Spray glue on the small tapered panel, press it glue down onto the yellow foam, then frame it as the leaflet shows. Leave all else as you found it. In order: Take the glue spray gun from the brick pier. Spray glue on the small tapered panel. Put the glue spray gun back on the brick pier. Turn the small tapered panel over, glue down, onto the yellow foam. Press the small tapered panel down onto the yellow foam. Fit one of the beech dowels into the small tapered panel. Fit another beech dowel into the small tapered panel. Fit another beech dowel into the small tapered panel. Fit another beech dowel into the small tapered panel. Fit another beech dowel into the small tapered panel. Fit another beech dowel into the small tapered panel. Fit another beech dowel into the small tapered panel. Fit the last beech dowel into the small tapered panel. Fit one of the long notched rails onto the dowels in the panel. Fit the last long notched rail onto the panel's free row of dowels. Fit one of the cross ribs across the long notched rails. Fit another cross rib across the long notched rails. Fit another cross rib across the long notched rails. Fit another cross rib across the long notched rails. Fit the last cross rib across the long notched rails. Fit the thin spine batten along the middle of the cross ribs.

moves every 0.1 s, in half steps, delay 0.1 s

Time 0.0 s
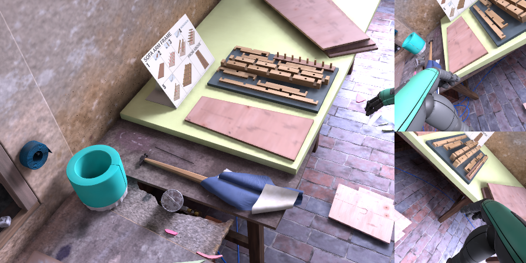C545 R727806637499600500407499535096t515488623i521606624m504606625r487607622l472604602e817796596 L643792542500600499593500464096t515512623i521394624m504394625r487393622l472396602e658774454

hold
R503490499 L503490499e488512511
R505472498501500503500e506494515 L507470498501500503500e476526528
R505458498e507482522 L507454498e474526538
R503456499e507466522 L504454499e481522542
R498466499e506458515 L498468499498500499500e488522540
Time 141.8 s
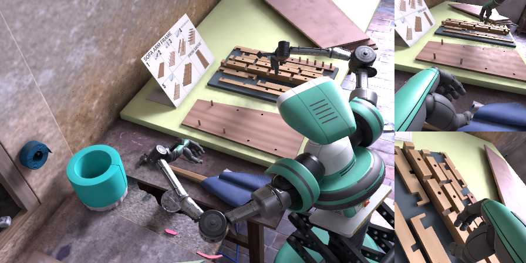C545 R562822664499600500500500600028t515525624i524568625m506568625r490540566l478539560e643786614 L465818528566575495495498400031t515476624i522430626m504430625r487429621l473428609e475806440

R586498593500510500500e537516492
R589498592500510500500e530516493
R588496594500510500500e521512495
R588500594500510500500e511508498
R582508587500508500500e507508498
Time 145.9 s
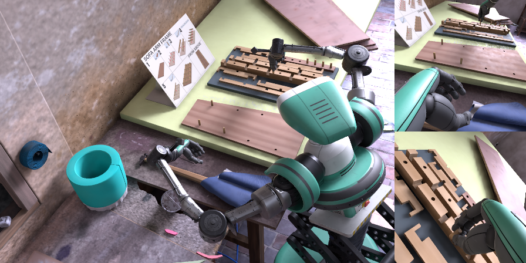C545 R551822660500600500512500599000t514540624i524557626m506549625r490542558l478541553e629782616 L465819528566575495495498400031t515476624i522430626m504430625r487429621l473428609e475806440

R408500417e418478493
R406500417
R406498417500500500500
R408504416t502507498m500500501
R406502417e405492469
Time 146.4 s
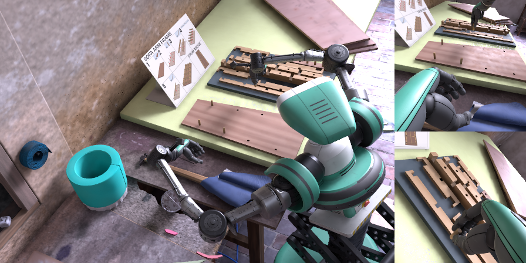C545 R526822639501600500512500599000t514540624i524557626m506549624r490542558l478541553e605779613 L465818528566575495495498400031t515476624i522430626m504430625r487429621l473428609e475806440

R414514424e412494466
R428530433
R452550454
R477560480500498500500
R495550496
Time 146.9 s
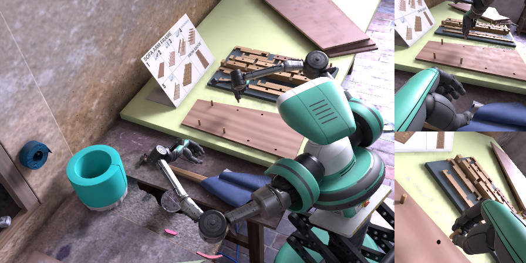C545 R508830623501600500513500599000t515540624i524557626m506549625r490542558l478541553e589782607 L465819528566575495495498400031t515476624i522430626m504430625r487429621l473428609e475806440

R501526498t502505498i499494498m500502500
Rr500500501
Rl501499501
Rm500501501
R502500501502500505500
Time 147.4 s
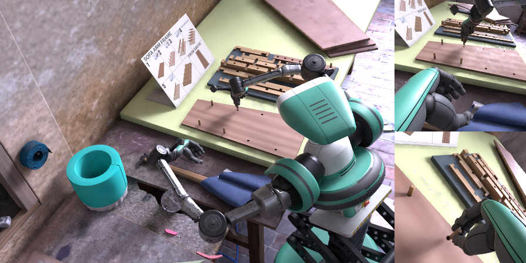C545 R508835622501600500512500599000t515540624i524557626m506550625r490542559l479541553e588783607 L465818528566575495495498400031t515476624i522430626m504430625r487429621l473428609e475806440

R504500499504500514500
R510500497504500520500
R510502497505500523500e537498517
R508502496504500518500e524496510
hold
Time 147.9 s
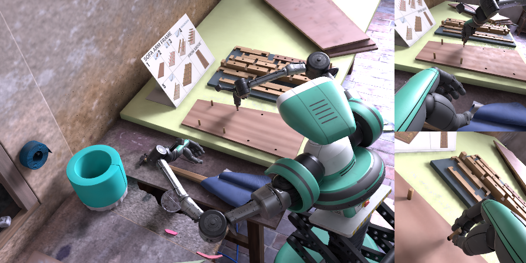C545 R509835622487599504512498599000t515540624i524557626m506550625r490542559l479540553e596783611 L465818528566575495495498400031t515476624i522430626m504430625r487429621l473428609e475806440

hold
hold
R500498500
R502502501
R501508503
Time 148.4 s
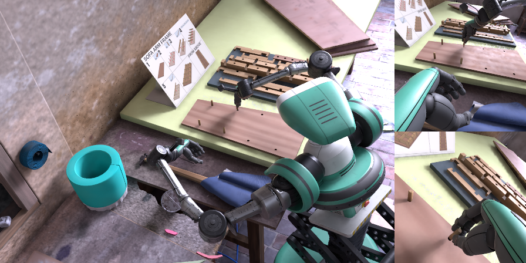C545 R509836622485599504512498599000t515540624i524557626m506550625r490542559l479540553e596783611 L465818528566575495495498400031t515476624i522430626m504430625r487429621l473428609e475806440

R503514503
R501514503
R502510501
hold
hold
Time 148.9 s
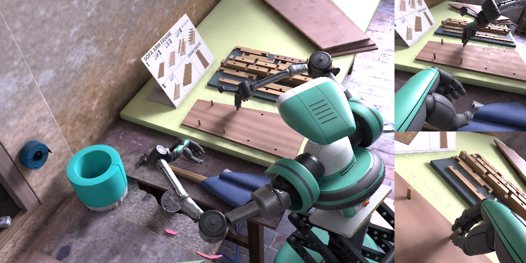C545 R509838623485599504512498599000t515540624i524557626m506550625r490542559l479540553e596784611 L465819528566575495495498400031t515476624i522430626m504430625r487429621l473428609e475806440

hold
R501504498
R501508498
hold
R500502500
hold
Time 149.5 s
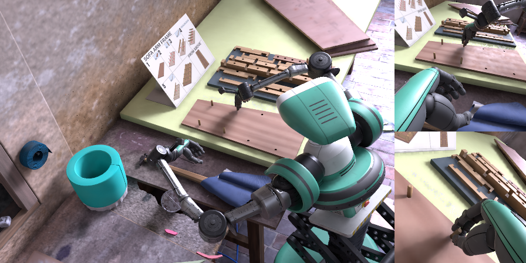C545 R509840622485599504512498599000t515540624i524557626m506550625r490542559l479540553e596785612 L465819528566575495495498400031t515476624i522430626m504430625r487429621l473428609e475806440

hold
Rt501502500i499497499
Rt500501500i500499500
R500498500t500499500i500501500m500501500
Rt500498500i500502500m500502500
Rt500497500i500502500m500503500
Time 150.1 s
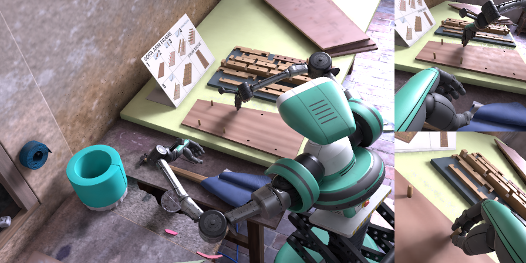C545 R509840622485599504512498599001t515538624i524559627m506550625r490542559l479540553e596785612 L465819528566575495495498400031t515476624i522430626m504430625r487429621l473428609e475806440

Rt500497500i500503500m500504501
Rt500492500i499507499m500513500r500500502l500500502
Rt500488500i499510499m500516500r500499505l500498503
Rt500491500i500507499
Ri500503500r500498503l500499503
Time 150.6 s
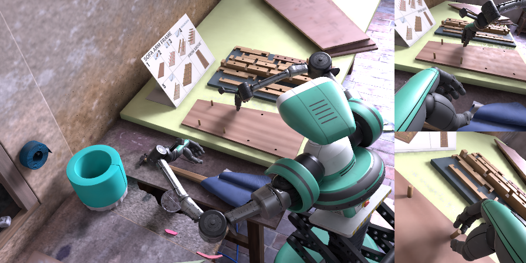C545 R509840623485599504512498599025t515527625i524568626m506566625r490541563l479539556e596785612 L465819528566575495495498400031t515476624i522430626m504430625r487429621l473428609e475806440

Rr499500502
hold
Rr500500502l500500502
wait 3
R500486500
R500466500
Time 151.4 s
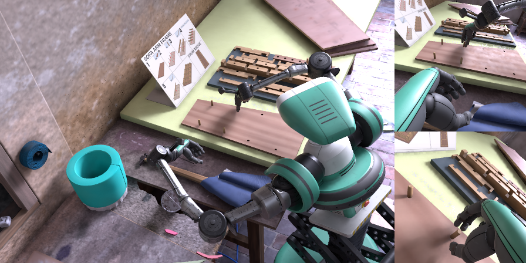C545 R509840623485599504512498599028t515526624i524568626m506568626r490540566l478539560e596785612 L465819528566575495495498400031t515476624i522430626m504430625r487429621l473428609e475806440

R507440504
R516420514501498498500e522464497
R541426533501492496500e549470506
R573454557499486496500e590490522
R599486576499480496500e617506528
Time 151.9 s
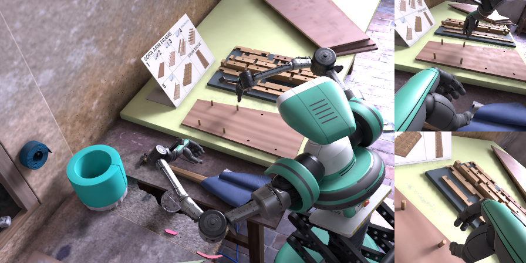C545 R515824627486599504508497600028t515526624i524568626m506568626r490540566l478539560e607779613 L465818528566575495495498400031t515476624i522430626m504430625r487429621l473428609e475806440

R605494583499480496500
R606496579499480496500
R606496579500478494500
R605496581500478494500e610530493
R605498581500480494500e600528486
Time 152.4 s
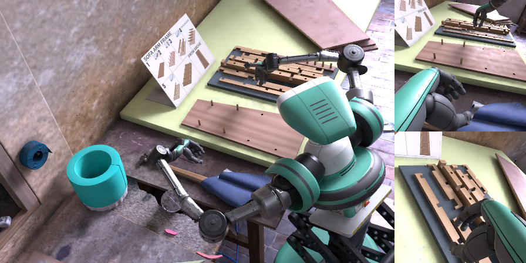C545 R542822648490599501489497599028t515526624i524568626m506568626r490540566l478539560e638785616 L465819528566575495495498400031t515476624i522430626m504430625r487429621l473428609e475806440

R606498579500480494500e591530481
R604496578499480496500
R604496580501480496500
R605498581502480494500
R605498581500478494500
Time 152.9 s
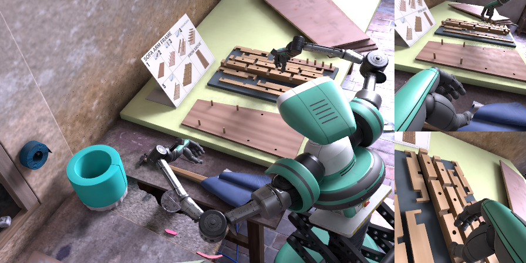C545 R570822668493600500470498595028t515526624i524568626m506568626r490540566l478539560e658794610 L465818528566575495495498400031t515476624i522430626m504430625r487429621l473428609e475806440

R606498579500478494500
R606500579500480494500
R604502578500480494500
R587516566501482496500
R559540544501488498500
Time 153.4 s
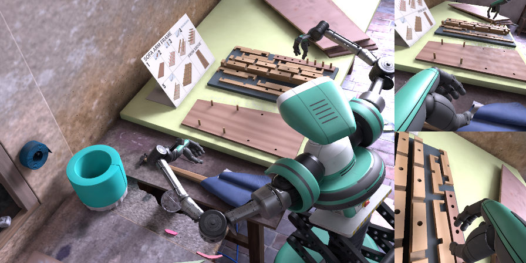C545 R598822689498600499453500588028t515526624i524568626m506568626r490540566l478539560e663798607 L465818528566575495495498400031t515476624i522430626m504430625r487429621l473428609e475806440

R529544521501494498500
R510524508
hold
hold
hold
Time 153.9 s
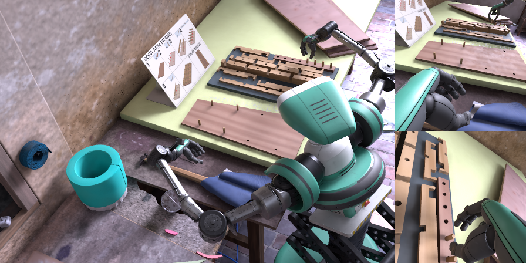C545 R603829693499600499449500586028t515526624i524568626m506568626r490540566l478539560e664799607 L465818528566575495495498400031t515476624i522430626m504430625r487429621l473428609e475806440

hold
R501500498
R499500497
hold
hold
hold
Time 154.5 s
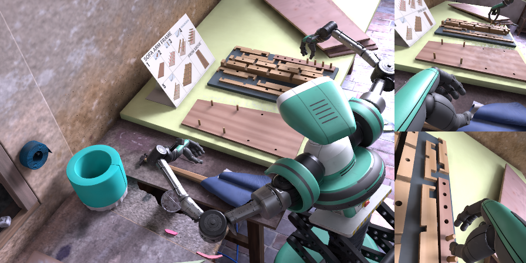C545 R603829693499600499449500586028t515526624i524568626m506568626r490540566l478539560e664799607 L465819528566575495495498400031t515476624i522430626m504430625r487429621l473428609e475806440

R501514498t500506500i500494500m500495500
R503528499
R503534499i500494500m500495500
R500530500t500505500i500494500m500494500
R500518500500498500500t500504500i500494500m500495500
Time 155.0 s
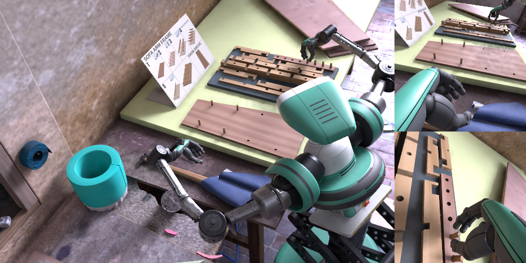C545 R603835693499600499449500586015t515532625i524561626m506562626r490540566l478539560e665801606 L465819528566575495495498400031t515476624i522430626m504430625r487429621l473428609e475806440

Rt500505500i500493500m500494500
R501500498t500505500i500493500m500494500
R501500498t500505500i500493500m500494500
Rt500505500m500494500
Rt500504498i499497498m500498498
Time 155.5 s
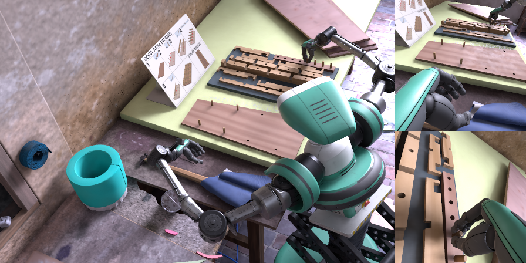C545 R603836693499600499449500586002t515537625i524553626m506555627r490540566l478539560e666801606 L465818528566575495495498400031t515476624i522430626m504430625r487429621l473428609e475806440

Rt501508497i499496498m500497497r500500497l501501498
Ri499498498
R500496500t501507498i499497499m500496498r500500497l501500497
R500482500r500500497l500500498
R500464500r500500497l500500498
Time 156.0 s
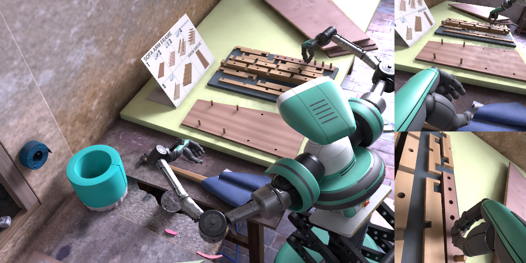C545 R603835693499600499449500586001t515538624i524553626m507556625r490540563l479539557e665801606 L465819528566575495495498400031t515476624i522430626m504430625r487429621l473428609e475806440

R498438495l500501498
R490424486500496500500
R469438455500484500500r499501499l500501499
R449468427500472500500
R436488408500466500500
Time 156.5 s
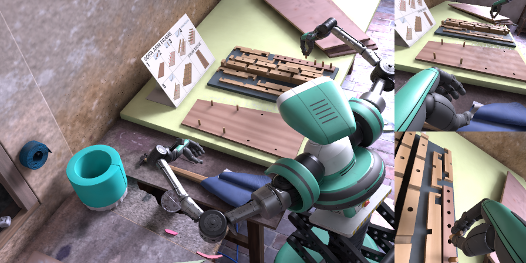C545 R597821684499600500440500580001t515538624i524552626m507556625r490541560l478540554e665799606 L465819528566575495495498400031t515476624i522430626m504430625r487429621l473428609e475806440

R432498403500464500500t501507498i499496499m499495498r500501499l500500499
R429502399500462500500t501508498m499494498
R429502399498462499500i499495499r500501498
R429502399498464499500l501501499
R429500399497464501500
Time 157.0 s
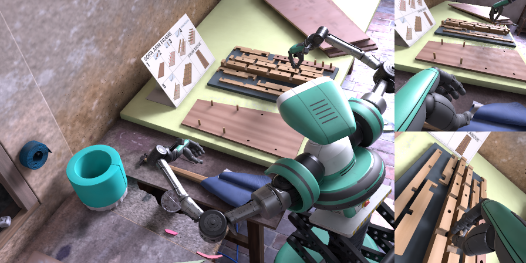C545 R579821659500600500417500556000t515539624i524551626m506555626r490542558l478541553e667800605 L465819528566575495495498400031t515476624i522430626m504430625r487429621l473428609e475806440

R429502399499462502500e488490511
R428502401499462502500e481488512
R429500399500462500500e475486517
R429504399498464499500e468486521
R430502402498464499500e465482522
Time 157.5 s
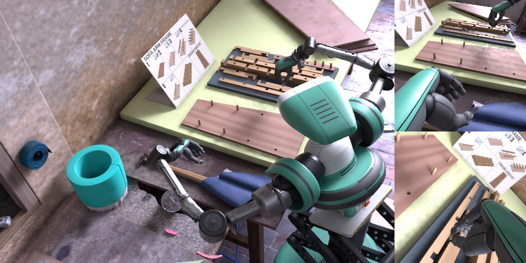C545 R560821633500600501403500526000t515538624i524551626m506555626r490542558l479541553e661797608 L465819528566575495495498400031t515476624i522430626m504430625r487429621l473428609e475805440

R430500402497464501500e456482523
R431500400499462502500e449482525
R431500400500464500500e441480524
R430500402500464500500t499507498i499498499m500495498r500500499e431476523
R430500402499464502500e428476520
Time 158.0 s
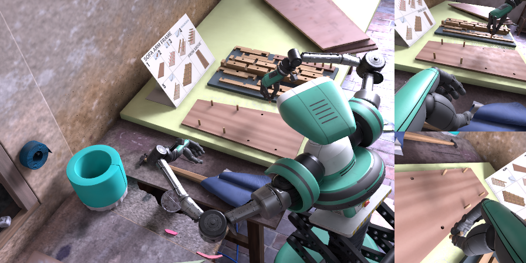C545 R542821608500600501400500493000t515538625i524550626m506555626r490542558l479541553e647791614 L465819528566575495495498400031t515476624i522430626m504430625r487429621l473428609e475806440

R430502402499464502500e425478516
R433502401499464502500e413480512
R430500402500464500500t501508497i501501500l500500499e408482509
R432504403500464500500e404486503
R438514411499466502500e408496498
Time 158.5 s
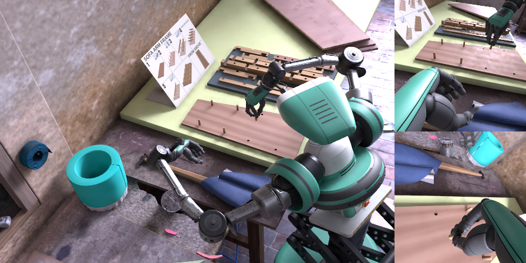C545 R523822582500600501408501461000t514538624i523548625m506555626r490542557l478541552e623786617 L465819528566575495495498400031t515476624i522430626m504430625r487429621l473428609e475806440

R448532423499472502500e423508497
R469550454497484501500e454516499
R489556483
R501538498499498502500
R502514501t502506499i500503501l500500501
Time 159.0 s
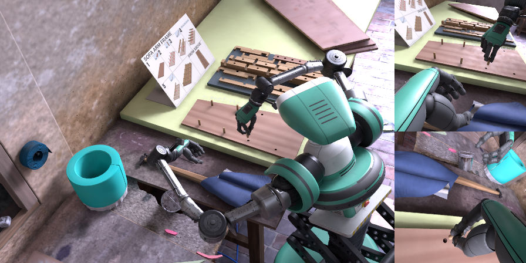C545 R516833572500600501414500449000t514538624i524548625m506555626r490542557l478541552e612789617 L465819528566575495495498400031t515476624i522430626m504430625r487429621l473428609e475806440

Rr500500501
Rt502507498r500500502l501499502
Ri500501500
hold
R501498503
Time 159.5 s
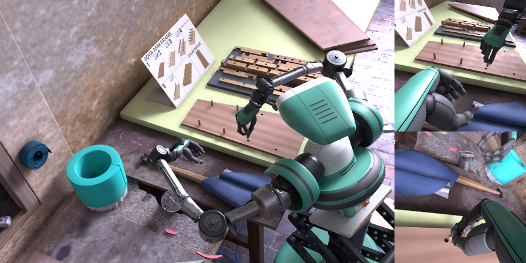C545 R516833572500600501414500449000t515538624i523549625m506555626r490542559l479540554e612789617 L465819528566575495495498400031t515476624i522430626m504430625r487429621l473428609e475806440

hold
hold
hold
R502508501
R502516501
R502520501
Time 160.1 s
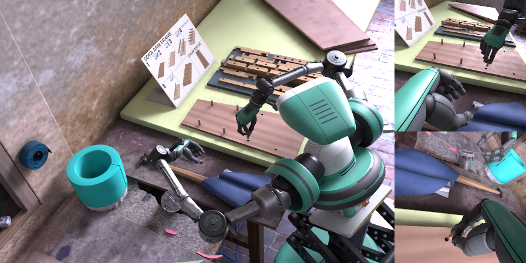C545 R516834572500600501414500449000t515538624i523549625m506555626r490542559l479540554e613790617 L465819528566575495495498400031t515476624i522430626m504430625r487429621l473428609e475806440

R502518501
R502514501t500507498m500495497
R501512498
hold
R500502500
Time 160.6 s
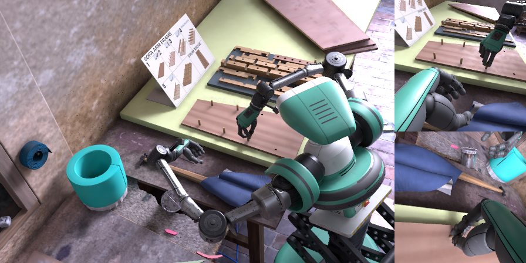C545 R516838572500600501414500449000t514538624i523549625m506555626r490542559l479540554e613792618 L465819528566575495495498400031t515476624i522430626m504430625r487429621l473428609e475806440

hold
hold
R502504501
R501508498
R501508498
